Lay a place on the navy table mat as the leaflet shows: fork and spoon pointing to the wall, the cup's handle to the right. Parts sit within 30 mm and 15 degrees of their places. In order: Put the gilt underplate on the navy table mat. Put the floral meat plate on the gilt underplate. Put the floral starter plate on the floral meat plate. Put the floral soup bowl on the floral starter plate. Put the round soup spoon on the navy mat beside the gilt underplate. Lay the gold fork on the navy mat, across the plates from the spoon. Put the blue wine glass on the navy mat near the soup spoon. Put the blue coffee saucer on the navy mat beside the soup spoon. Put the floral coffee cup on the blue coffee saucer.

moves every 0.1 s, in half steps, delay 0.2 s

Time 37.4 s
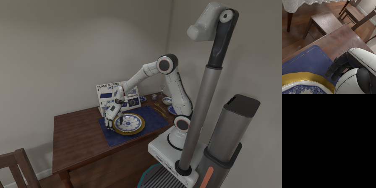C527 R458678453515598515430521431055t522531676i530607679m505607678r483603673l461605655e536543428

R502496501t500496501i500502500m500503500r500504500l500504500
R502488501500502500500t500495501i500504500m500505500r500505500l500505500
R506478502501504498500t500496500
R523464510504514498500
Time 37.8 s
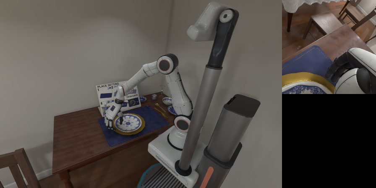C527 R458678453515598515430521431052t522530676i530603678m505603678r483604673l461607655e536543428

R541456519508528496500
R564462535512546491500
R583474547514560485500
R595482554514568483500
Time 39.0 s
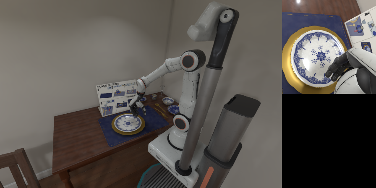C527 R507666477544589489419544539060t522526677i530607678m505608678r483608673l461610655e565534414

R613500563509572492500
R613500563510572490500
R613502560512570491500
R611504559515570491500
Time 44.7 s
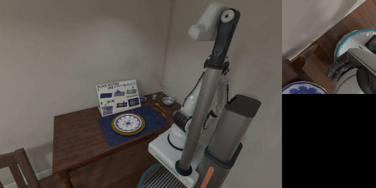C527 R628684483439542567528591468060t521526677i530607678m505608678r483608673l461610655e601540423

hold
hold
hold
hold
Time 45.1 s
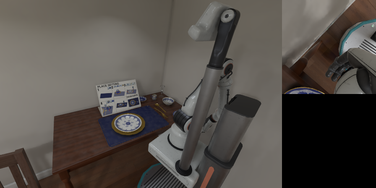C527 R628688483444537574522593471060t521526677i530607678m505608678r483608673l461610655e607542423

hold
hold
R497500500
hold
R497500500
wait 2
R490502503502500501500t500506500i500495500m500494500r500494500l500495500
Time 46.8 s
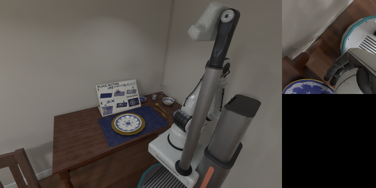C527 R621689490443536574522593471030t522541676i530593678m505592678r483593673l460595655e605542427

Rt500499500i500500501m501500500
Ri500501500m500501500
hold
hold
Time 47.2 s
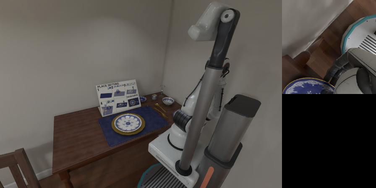C527 R620689490443536574522593471020t522548675i530589677m506589677r483592673l460595655e605542427

R500498500
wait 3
Rt500504500i500497500m500495500r500494500l500494500
hold
Ri500497500m500495500r500494500l501494500
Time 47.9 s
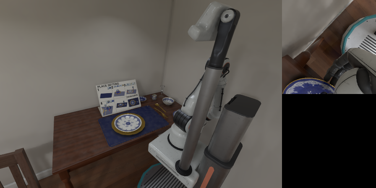C527 R620689490443536574522593471027t522542676i530591678m506591678r483592673l460595655e605542427

Rt500503500i500497500m500495500r500494500l501494500
Rt500503500i500497500m500495500r500494500l500494500
Rt500503500i500497500m500495500r500494500l500494500
Rt499503500i500496500m500495500r500494500l500494500
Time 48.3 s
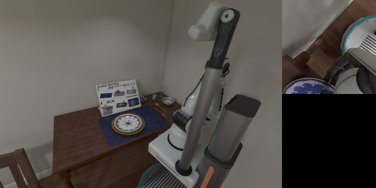C527 R620689490443536574522593471016t522547676i530587678m506583678r483583673l461586655e605542427

Rt499503500m500495500r500494500l500494500
Rt500504500i500496500m500495500
Rt500504500i500496500m500496500
Rt500504500i500496500m500500499
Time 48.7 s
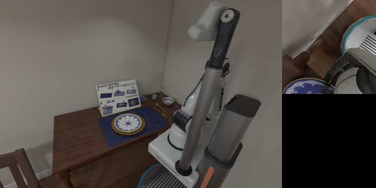C527 R620689490443536574522593471007t521551676i530582678m506577678r483576673l461578655e605542427

Rt500504500i500496500m500500499
Rt500499500i500496500
Ri500496500
Rt501507498i500498499m500499499r500498500l500498500
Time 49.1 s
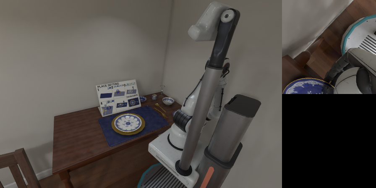C527 R620689490443536574522593471001t521554677i530577678m505577678r483575673l461577655e605542427

Rt502519494i499493497m500496498
Rt503529489i499488494m501493497
Rt503530488i499486494m501492497r500499499
Rm501492496r500495497
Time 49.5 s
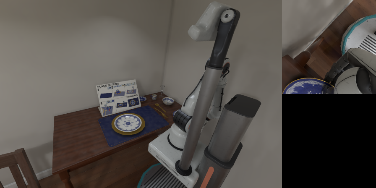C527 R620689491443536574522593471000t521556676i530575677m505576677r483573673l461575655e605542427

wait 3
R501494498505500504500
R501486498509500507500
R502470497514500511500
R500456497517500514500
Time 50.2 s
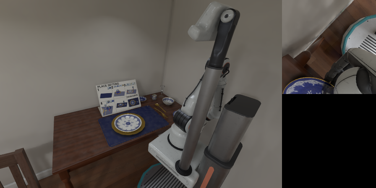C527 R620689490443535574521594473000t522557676i530576677m506576677r482572672l461575655e605543427

R490444497517492514500i498484493r501499500
R473438499513482513500
R447444499508466509500
R420458501506452505500
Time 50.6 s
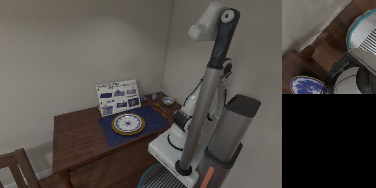C527 R619679490439521576513598483000t522557676i530576677m506575677r482570671l461575655e605542423

R404472503503446502500
R392482502503442502500
R386486503502442504500
R384490503502444504500
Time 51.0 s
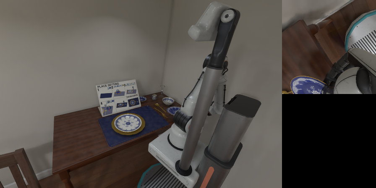C527 R603670489418517554514598490000t522557676i529576677m506575677r483570672l461575655e599539424

R382492502502448501500
R382492499502452501500
R379492499500454503500
R380494501500458503500
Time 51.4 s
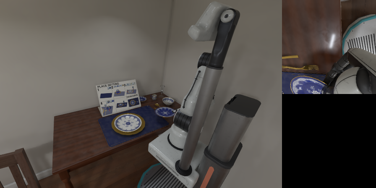C527 R577667488403517516516599497000t522557676i529576677m506575677r483570672l461575655e592539431

R382496499500464503500
R378496497500466503500t502529488m500493497r500501500
R377498495500470503500
R380498495502474501500
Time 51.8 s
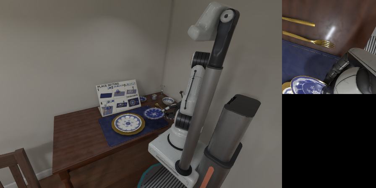C527 R551666487403517484516599502000t522557676i529576677m506575677r483570672l461575655e583539436

R380498495502476501500r500499499
R378500494500478503500
R381502493500484503500
R384504493502488501500
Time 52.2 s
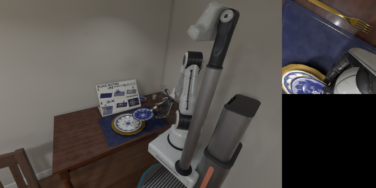C527 R524666485409517463516599506000t521557676i528576677m505575677r483571671l461575655e574540441

R403512491504492495500
R427518493506494489500
R458522495509498485500
R481522498512502481500
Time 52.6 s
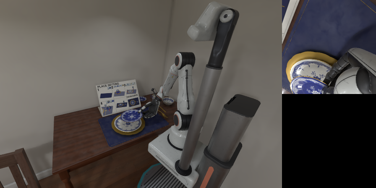C527 R500668484414519453517598509000t521557676i528576677m505575677r483570671l461575655e564541444

R494516498512502481500
R498508499511502483500
R500504497509500485500
R498502499508500486500
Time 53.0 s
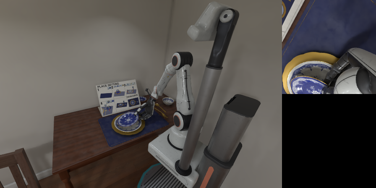C527 R495674483418534453530594516000t521557676i528576677m505575677r483570671l461575655e560540441

R498502499507500491500
R498500499505500494500
hold
hold
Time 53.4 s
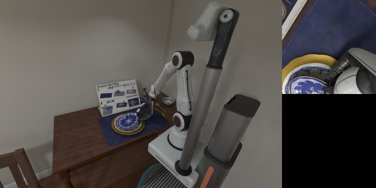C527 R495676483422546456540589523000t521557676i528576677m505575677r483571671l461575655e559539436

R503500500
hold
hold
hold
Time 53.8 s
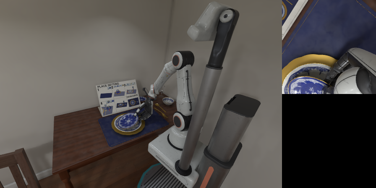C527 R495676483423547457541588523000t521557676i528576677m505575677r483571671l461575655e559539436

R498496499507500488500t501515495i500492497m500497499
R495494496515500474500t500501500i500499500m500499500
R492492494520500468500t500499500i500501500m500501500r500501500l500501500
R492496494520500465500t500498500i500501500m500502500r500502500l500502500
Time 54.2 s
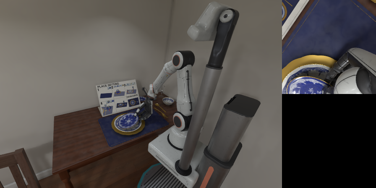C527 R495676483427554458547584526000t521557676i529577677m505576677r483571671l461575655e559538434

R489500494521500463500t500498499i500502499m500502499r500503500l500503500
R488502493522500462500t500497500i500502500m500503500r500503500l500504500
R488504493524500463500t500492500i500509500m500509500r500509500l501509500
R489506494523500464500t500487500i500512500m500514500r500516500l500516500
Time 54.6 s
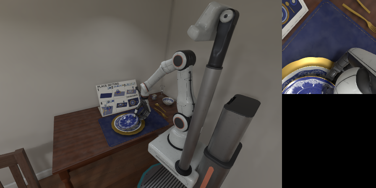C527 R494677483445577468567563538003t521554676i529579677m505578677r483574671l461578655e557536426

R491508495521500463500t500483500i501515499m500515500r500525501l499519500
R492508497521500463500t500484501i501520500m500515501r501520500l500513500
R495508496520500468500m501513501r500514500l500512500
R498504499517500472500t500495500i500507501m501512501r499503500
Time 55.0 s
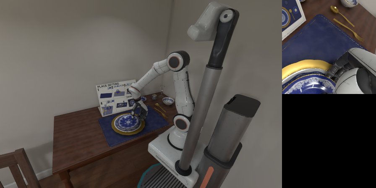C527 R494679483470594483582535546034t521538676i529595677m505593677r483597672l461597655e549538426

R506502502513502480500m501509501
R511498506506502489500i501504501r500498501
R515488507500500500500m500504501
R517480508495498509500
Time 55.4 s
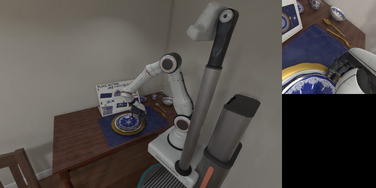C527 R494679484488599494586513548051t521531676i529602678m506604677r482603672l461606655e540541427

R512484504i500502501m499499500
Ri500497500m499496499
Rm500495500
Rm500497500
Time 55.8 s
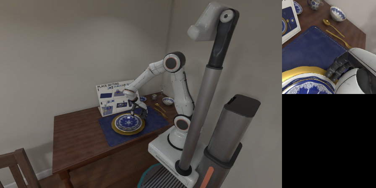C527 R497677485485598492586517549054t521531676i530606678m506606678r483603673l461606655e544539426

hold
Ri499499500
R503498500
hold
R503498500
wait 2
R504488501500502500500t500505500i500494500m500494500r500494500l500495500
R508478503499504502500t500510500i500489500m500489500r500488500l500490500
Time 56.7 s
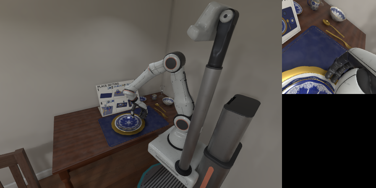C527 R497676485485599492586517549050t521531676i529602678m506602678r483603673l461606655e544539425

R528472517498512503500t500511500i500490500m500489500r500494500l500489500
R553472533498526503500t501507499i500497499m500498499r500495500
R581482553497540508500t500499500i500498500m500498500
R602492567497550510500t500498500i501500500m500499500r500497500
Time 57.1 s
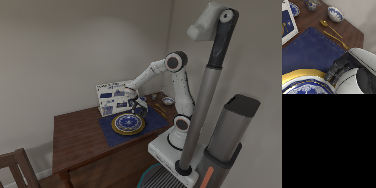C527 R499673486484598492588518544031t521540676i529592678m506592678r483593673l461596656e547538425

R613498576497556510500t501509498i500494499m500496499
R616498575498558509500t500501500i500499500m500499500
R616500575501560508500t500502500i500499500m500499500
R615500574503560510500t500508498i500496499m500497499
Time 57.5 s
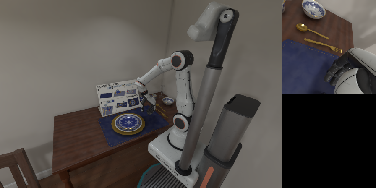C527 R519670500474596497596527510026t521542676i530590678m506590678r483591673l461594656e555537428

R613500573504558508500t500499500i500501500m500499500
R613500573505558506500t500497502i500502501m500501501
R613500573507558508500t500494502
R612500572507558508500t500498501
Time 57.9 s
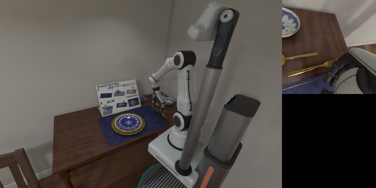C527 R545670516467594511588535468017t522549675i530587677m506588677r483591673l461594655e561538435

R612500572508560506500m500501500
R610500570511558506500
R604500568512556504500
R593500563510552503500
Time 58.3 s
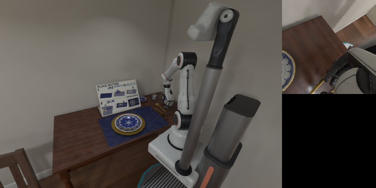C527 R570670533470591530563542435026t521543677i530590678m506590678r483591673l461594655e569542446

R570500547509538502500
R545498530507524501500
R520496513504512498500
hold
